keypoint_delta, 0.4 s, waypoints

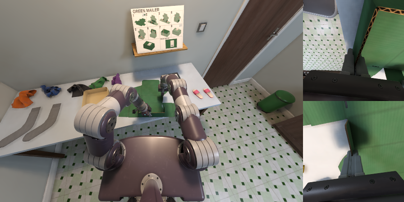R 109 808 611, 0 99 11, -100 1 -2, 2. L -13 814 382, 37 93 1, -1 0 100, 7. Base. Head 0 57. Camera 1651, 0 84 54, 100 0 0

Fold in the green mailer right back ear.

R500487481504500500495500500 L500500500500500493500500507 B500500500 E501500
